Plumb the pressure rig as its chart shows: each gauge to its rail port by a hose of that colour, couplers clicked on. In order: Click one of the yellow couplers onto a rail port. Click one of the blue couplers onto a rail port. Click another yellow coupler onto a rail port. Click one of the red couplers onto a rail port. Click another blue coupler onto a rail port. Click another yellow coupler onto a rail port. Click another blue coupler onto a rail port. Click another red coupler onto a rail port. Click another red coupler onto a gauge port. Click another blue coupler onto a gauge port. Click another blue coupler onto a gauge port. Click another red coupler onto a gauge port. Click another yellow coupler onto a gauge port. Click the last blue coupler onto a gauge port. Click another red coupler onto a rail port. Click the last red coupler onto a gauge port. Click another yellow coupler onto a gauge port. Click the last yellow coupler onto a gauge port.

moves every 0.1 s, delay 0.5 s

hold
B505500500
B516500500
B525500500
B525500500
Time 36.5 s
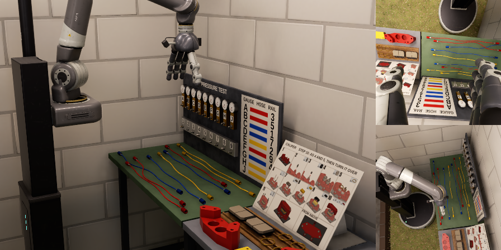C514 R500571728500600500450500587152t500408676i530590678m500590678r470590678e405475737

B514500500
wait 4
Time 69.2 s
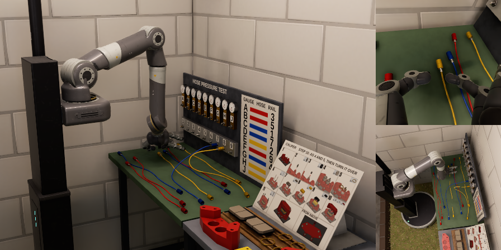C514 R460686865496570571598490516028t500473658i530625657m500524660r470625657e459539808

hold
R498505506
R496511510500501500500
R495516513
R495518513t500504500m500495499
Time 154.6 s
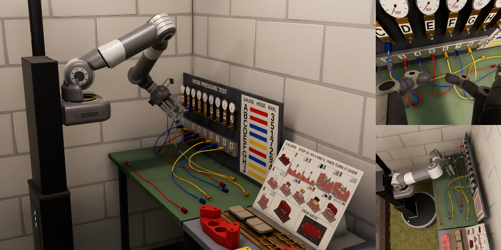C514 R488636851570570510515499401028t500473658i530624657m500524660r470624658e473525774

R508520456499518501500e506507493
R508519456499518501500e506508491
R509519456499517501500e506509490
R509520456499517501500e507510488
R508520456499518501500e508511487
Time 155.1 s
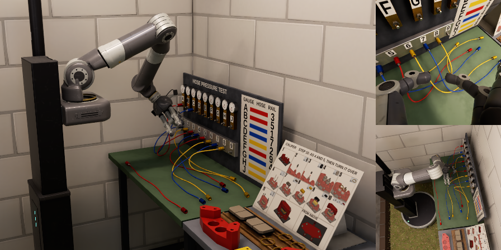C514 R492645828569571488485497401028t500473658i530625657m500524660r470623659e474527773

R508519456498518501500e508512485
R509519456498517501500e508512482
R508520456499517501500e507512481
R509519456499517501500e506511482
R509519456499517501500e506512480
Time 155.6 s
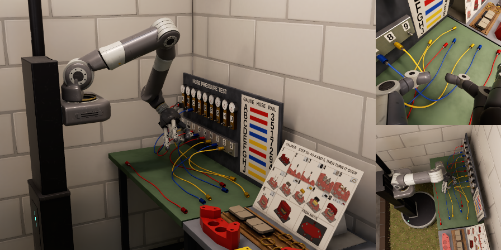C514 R498658800559572462450495413028t500473658i530625657m500524660r470623659e478531767

R509519456499517501500e506514477
R508520455499517501500e506516475
R509519455499516501500e505517476
R509519455499517501500e504517476
R509519456500517500500e502516475
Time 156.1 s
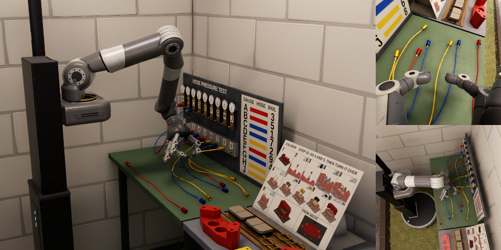C514 R503669775541572443424492435028t500473658i530625657m500524660r470623659e482538758

R509518458500516500500e501516475
R508517461499514501500e501517479
R506513470499511501500e501514486
R504508481500507500500e500508490
R502503491
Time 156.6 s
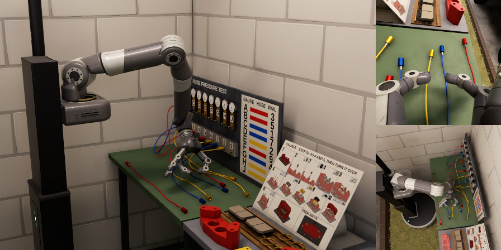C514 R508679752521571433409490461028t500473658i530625657m500524660r470623659e486548745

R500501498500501500500
hold
hold
R501502493500496500500
R502505485500492499500
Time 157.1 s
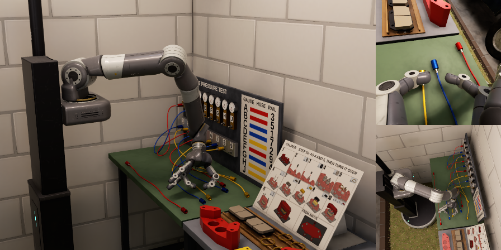C514 R513688731501570429401488488028t500473658i530625657m500524660r470623659e487555735

R504509479500489499500
R505513477500488500500e497506481
R502515483501491500500e498511484
R500515493501494500500r500503497e500511494
R498510504e501507501
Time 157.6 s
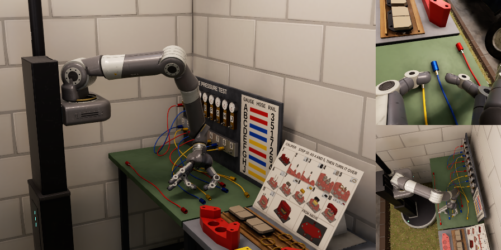C514 R513688730501570429401488488028t500473658i530625657m500524660r470623659e486556734

R495505511t500505500m500496500r500502498e502505507
R496503510m500495500e502503508
R497502505t500505500e501503503
R498501502t500504500m500495500
R499501501t500503500m500495500
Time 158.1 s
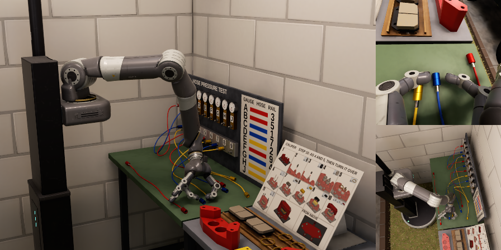C514 R516695720513570430405489470028t500473658i530625657m500524660r470623659e486559727

Rt500503500m500495500
Rt500504499m500495500
Rt500504499m500495500
Rt500501499m500499500
Rt500503498i500498502m500495497r500501499
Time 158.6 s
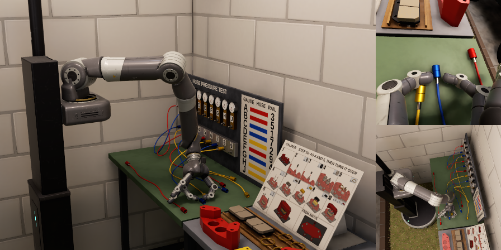C514 R514697724515570431406488468019t500477658i530625657m500519660r470622660e486561729

Ri500496504m500494497
Ri500495504r500499500
Rt500504498i500497503
R500500500m500493497r500499501
R500495500t500505497i500496503r500499501
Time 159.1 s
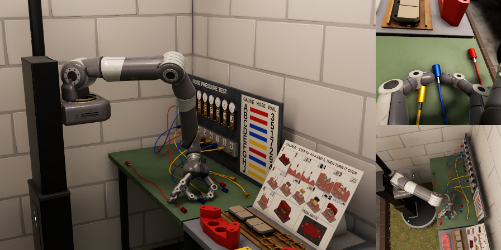C514 R514697724515571431406488468011t500480658i530625657m500514660r470622660e486561729

R500488502500499498500t500506497i500498502m500492496
R499479509500497499500i500498502m500491495r500499501
R497473518500494499500t500507497i500497502m500490495r500498501e498477507
R495473529500490499500i500497502m500489494r500496503e498476511
R493476538501487500500t500508496i500497503m500488494r500496503e498477516
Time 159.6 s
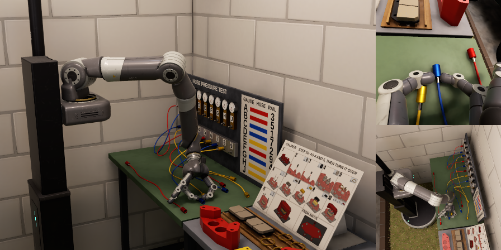C514 R513697724514571431406488469010t500480658i530621661m500513660r470620662e486561729

R492478544501485500500m500487493r500493505e498479521
R491479546501484499500t500509495i500501499r500493505e498482523
R492480547501483499500i500497502m500486492r500493505e498484523
R492481546501483500500i500494504m500485492r500493504e498486521
R492480547501483500500t500510495i500493505e497487521
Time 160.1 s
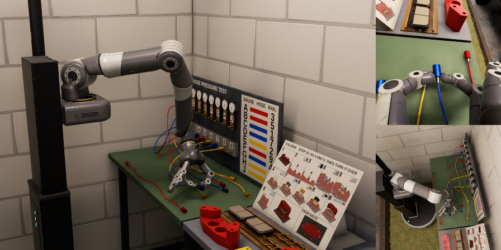C514 R512685734524571434410490457010t500481658i530612667m500514660r470616664e485550732

R492480546501484499500t500511494m500484491r500496502e496485521
R492480546501484499500t500510494i500496502m500485491r500495503e495486521
R492480547501483500500i500499500r500494503e494486518
R492481546501483500500t500512493m500482489e494487516
R492481545502483499500i500497501m500481489e494488515
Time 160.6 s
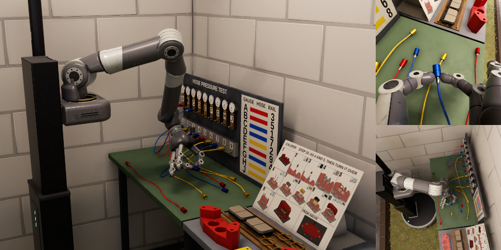C514 R507674758542572445427492432009t500481658i530611668m500513660r470608670e484540744

R492480546502483499500t500513492i500496502m500480488r500498501e494488513
R492480546501483500500t500514492i500496502m500479487r500500499e494489511
R493480546501484500500i500497501r500502499e494490510
R493480546502483499500t500515491i500499500m500478486r500503498e494490508
R493480546502483499500i500501499m500477486r500503499e495491506
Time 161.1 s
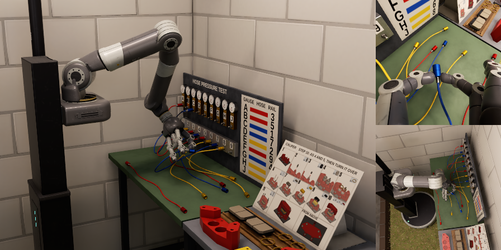C514 R501662787559573466455494411009t500481659i530605671m500513661r470599675e480532755

R493480545502483500500t500516490m500477485r500502499e495492505
R494481546502483500500e496494504
R494482546502484499500t500517490m500475484e498497504
R496484546502485499500t500517489i500499501m500475483r500499500e499500505
R500487546501487500500e500502507
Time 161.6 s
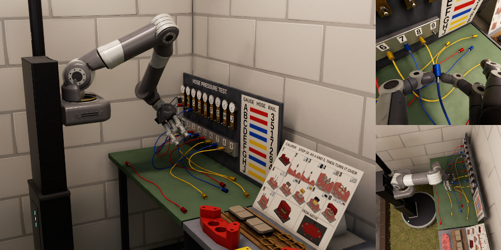C514 R496650813568573489487497401009t500481659i530600673m500513661r470600674e477526761

R504491545501491500500t500518488i500498501m500473482r500498501e501506512
R507495545502493500500e503512514
R510500543501496500500t500519488i500497501m500472481r500498501e503515518
R513502541501498500500e502517521
R513503539t500520487i500498501m500471480r500498501e501517522
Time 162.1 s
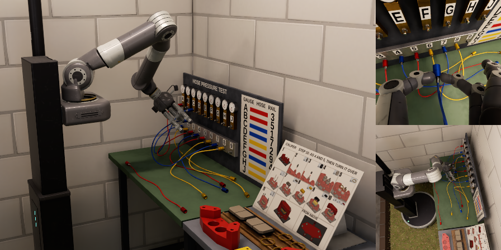C514 R493640840569572511517499401009t500481659i530602673m500513661r470601673e474524765

R512504535e501517520
R510503526t500520486i500498501m500470478r500497502
R507502516
R503501507i500498501
Rt500519487i500497501m500472480r500498501
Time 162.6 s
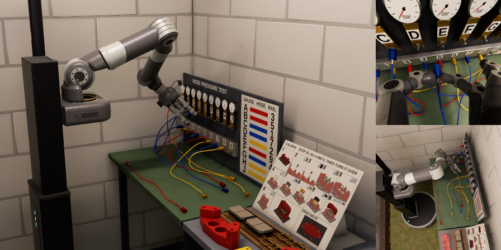C514 R497639864567572517525500403009t500481659i530598674m500513661r470598674e475530775

Rt500516490i500495502m500476485r500495502
Rt500513492i500493503m500481489r500494502
R501500500500499500500t500510493i500496502m500485491
R502499500500497500500i500500501r500499500
R503499499500495499500i500503499r500503499
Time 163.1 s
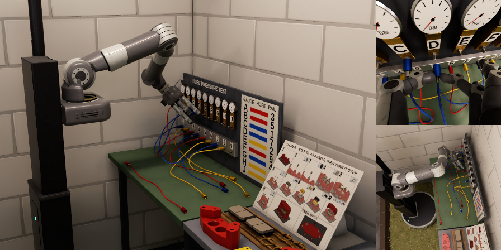C514 R501641875567572518525500403009t500481659i530596675m500513661r470596676e474536783

R504499499500494499500
R504500499500495499500
R504500501500497500500i500501499r500502499
R506500502
R508500503
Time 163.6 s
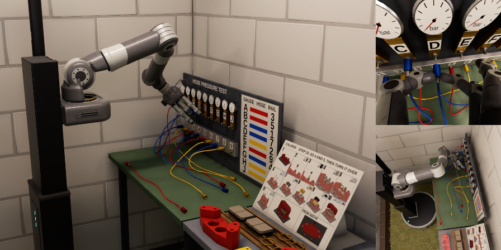C514 R501640875567572520528500404009t500481659i530592678m500513661r470590678e475536782

R508500503i500501500e503506498
R509499504
R511499504t500512493m500481489
R513499505t500514492m500479487
R515498506t500516491m500476485
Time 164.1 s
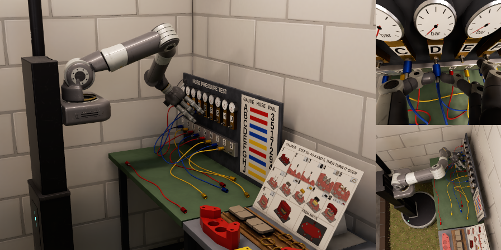C514 R504640876566571524534500406009t500481659i530593676m500513661r470594676e476536779

R513499505t500518489m500473483
Rt500519488m500471480
R507499502t500520487m500469479
R504499500
R503499500
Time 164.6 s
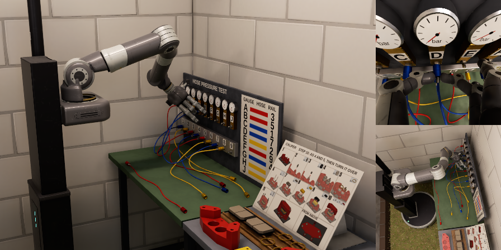C514 R507640878565572524535500406009t500481658i530594676m500514660r470594676e477538779

hold
hold
R500499498
R497499497t500516491m500476485
Rt500506497m500491495
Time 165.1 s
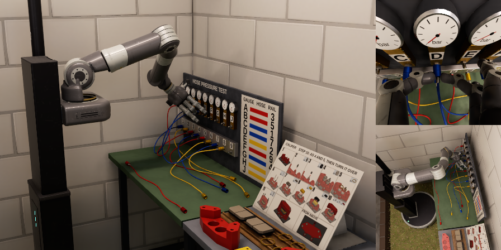C514 R507640878566571524535500406009t500481659i530594676m500514660r470594676e477538779

R498500498t500500499m500501499
R499499498t500498499m500503499
Rt500497499m500505499
R497496498t500495499m500506500
R494493497t500492499i500515492m500510500r500514493e499496498
R487488493500502500500t500495500i500520489r500520489e497490498
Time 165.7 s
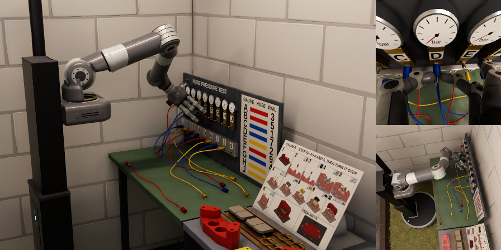C514 R506640877566571524534500406009t500481659i530594676m500513661r470594676e477537779

R481485488500505500500t500497500i500523485r500522487e493484501
R480489479499509500500i500516489r500516489e490482504
R484496470499513500500i500511491r500512491e490483505
R496504461498517500500i500507495r500507494e493488503
R508511455498518500500e498495499
